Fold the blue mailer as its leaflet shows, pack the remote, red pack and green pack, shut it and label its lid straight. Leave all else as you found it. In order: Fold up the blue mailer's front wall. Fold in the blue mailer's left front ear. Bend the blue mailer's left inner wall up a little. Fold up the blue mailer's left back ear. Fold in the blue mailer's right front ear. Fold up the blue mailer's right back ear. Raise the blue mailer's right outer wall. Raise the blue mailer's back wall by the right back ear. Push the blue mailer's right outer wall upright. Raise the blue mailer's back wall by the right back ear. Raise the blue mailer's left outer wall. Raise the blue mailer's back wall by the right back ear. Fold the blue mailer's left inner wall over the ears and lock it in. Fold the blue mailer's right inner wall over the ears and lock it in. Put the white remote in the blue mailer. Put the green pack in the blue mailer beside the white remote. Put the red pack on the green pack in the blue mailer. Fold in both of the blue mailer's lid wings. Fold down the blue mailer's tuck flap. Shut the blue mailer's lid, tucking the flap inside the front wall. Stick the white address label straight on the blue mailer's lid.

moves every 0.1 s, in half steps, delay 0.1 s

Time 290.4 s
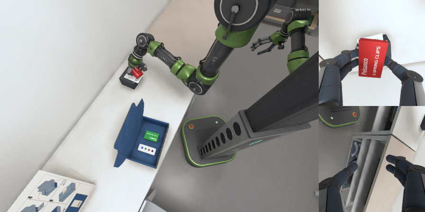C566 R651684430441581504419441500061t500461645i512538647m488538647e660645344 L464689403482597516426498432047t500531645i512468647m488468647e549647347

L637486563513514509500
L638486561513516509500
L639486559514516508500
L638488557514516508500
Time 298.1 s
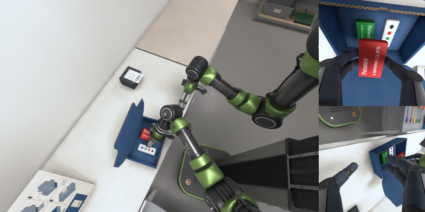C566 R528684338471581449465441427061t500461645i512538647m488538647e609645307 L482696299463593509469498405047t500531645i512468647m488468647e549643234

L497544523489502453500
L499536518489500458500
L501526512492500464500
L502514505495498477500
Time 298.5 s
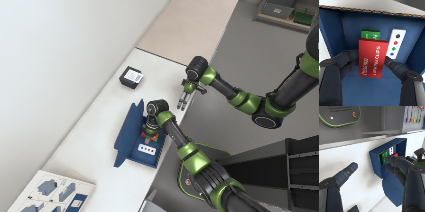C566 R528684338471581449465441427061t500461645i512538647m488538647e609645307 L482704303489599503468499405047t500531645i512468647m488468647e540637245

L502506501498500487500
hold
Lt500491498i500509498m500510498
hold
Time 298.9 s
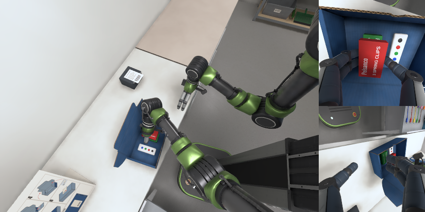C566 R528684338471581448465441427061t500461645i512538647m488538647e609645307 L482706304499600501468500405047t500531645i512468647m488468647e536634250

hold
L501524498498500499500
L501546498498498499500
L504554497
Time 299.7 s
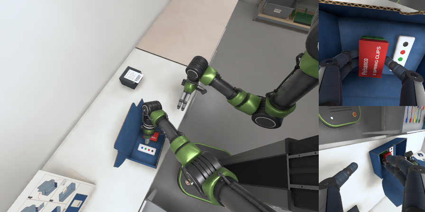C566 R528684338471581448465441427061t500461645i512538647m488538647e609645307 L482715304500600500469500405047t500532645i512468646m488468646e534632253

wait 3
Lt500492499i500506499m500506499
Lt500497500i500502500m500502500
L501496498t500501500i500499500m500499500
L502490496t500502500i500498500m500498500
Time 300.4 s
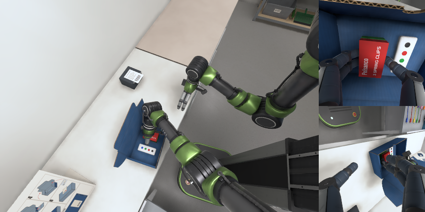C566 R528684338471581448465441427061t500461645i512538647m488538647e609645307 L482716304500600500469500405047t500533645i512468646m488468646e534632253

L502470496503502499500t500503500i500497500m500497500
L501446498t500504500i500496500m500496500
L502428496506506501500t500511500i500490500m500490500
L502424496507510504500
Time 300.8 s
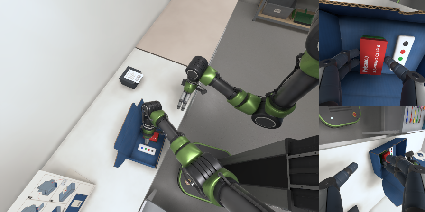C566 R528684338471581448465441428061t500461645i512538647m488538647e609645307 L482712304500600501468501405054t500536645i512465646m488465646e535633251

L503444495507510504500i500493500m500493500
L502468496
hold
L501494498
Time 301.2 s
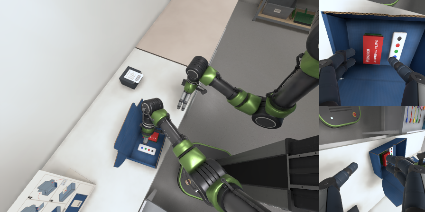C566 R528684338471581448465441427061t500461645i512538647m488538647e609645307 L482703304498600504464503407072t500545645i512456646m488456646e538636247

hold
hold
R493502496493508501500t500504500i500496500m500496500 L499496493507494499500t500496500i500504500m500504500
R484504496487516502500t500505500i500495500m500495500 L498494487514488499500t500488500i500512500m500512500
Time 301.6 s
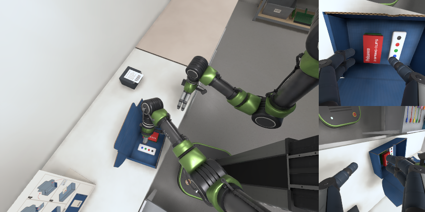C566 R528684338471581448465441427061t500461645i512538647m488538647e609645307 L482702304498600504464504407072t500545645i512456646m488456646e538636247

R473508495480526503500t500505500i500495500m500495500 L495494484522482498500t500492500i500507500m500507500
R467510494477530501500t500502500i500499500m500498500 L494492481524478497500i500503500m500503500
R463510493472534501500t500505499i500496499m500496499 L495492479524476497500t500497500i500503500m500503500
R462510495470536502500t500502500i500498500m500498500 L494488478527474496500i500502500m500502500
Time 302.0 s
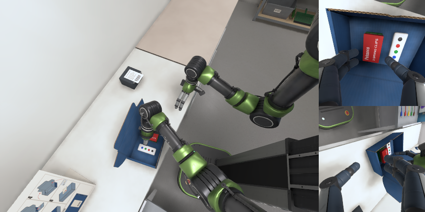C566 R523685337463575445456433439051t500466645i512534647m488534647e606646309 L481701302498599515473514405056t500537645i512464646m488464646e539639241

R462510495468538501500t500505499i500496499m500495499 L495486475530472496500t500494499i500505499m500505499
R462510495466538500500t500499500i500500501m500500501 L493484471532468495500t500499500i500501500m500501500
R460508494467538498500m500501500 L494482469532464495500t500495499i500504500m500504500
R459506496467538498500 L495480468533464493500t500500501i500501501m500501501
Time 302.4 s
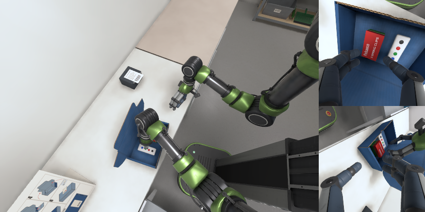C566 R517686337453566441448425459044t500469645i512531646m488530646e603646310 L480700299497596528486528405048t500533645i512467646m488467646e541641235

R461504497467536498500 L495476468533462493500t500497500i500502500m500502500
R462504498467536498500 L495476468532462492500t500502500i500500501m500500501
R462502498466536495500 L497474469533462490500i500499500m500501500
R463500501466536495500 L498472467531462489500t500502500i500499500m500499500
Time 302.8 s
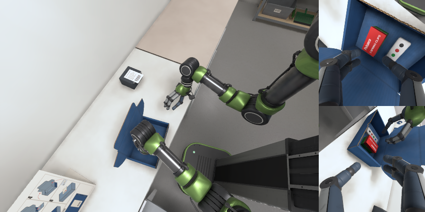C566 R511687336442556441441421484048t500467645i512532647m488532647e600646312 L479696295493590544506544411045t500531645i512469647m488468647e545644227

R462498502464536494500 L496470466531460489500m500500499
R464498503464534494500 L496470466529460488500
R464496503464534492500 L496470466530460487500
R466494504464532492500 L496468466528460486500i500501500
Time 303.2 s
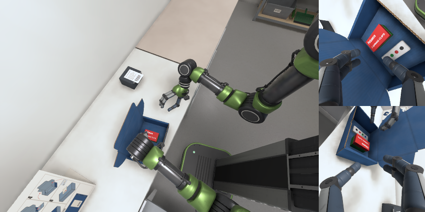C566 R504687337432546443438422511048t500467645i512532647m488532647e597647314 L478692290488582556527557423048t500533645i512468647m488468646e549645221

R468492505464532492500 L494468465528460486500m500500501
R468490505465532490500 L494466465528462486500
R468488508463532489500 L493466467527462483500
R467486510461530488500 L491466466527462483500
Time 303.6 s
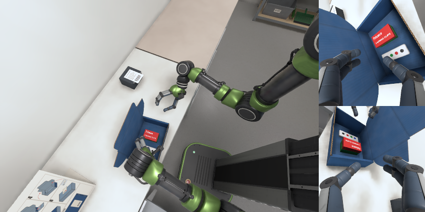C566 R498686338424539448439430537048t500467645i512532647m488532647e595647316 L477687285480574565547565440048t500533645i512468647m488468647e554646216

R469484511461530488500 L491466466527460483500
R470482513461528488500 L490466465526460482500
R472480514461528488500 L488466464527462480500
R474480515460526485500 L486466463527462480500
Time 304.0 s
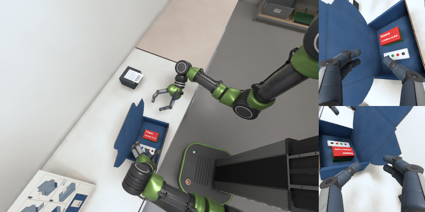C566 R492683340418534454443447563048t500467645i512532647m488532647e592647319 L475681279471565570566567465047t500533645i512468647m488468647e558647213

R474480515460524485500 L483466464528464479500
R475478516458524484500 L483468464528464479500
R475478516460522485500 L480468462529464477500
R477478517460520485500 L478470461529464477500
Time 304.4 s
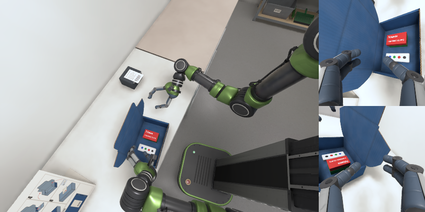C566 R488681342415531458448464578048t500467645i512532647m488532647e590646321 L472676274465559573577563486047t500533645i512468647m488468647e560647212

R480478516464518487500 L476470460529466477500
R484480516468514487500 L475472457529466477500
R490486510477510492500 L472476455529468475500
L470480454530470473500
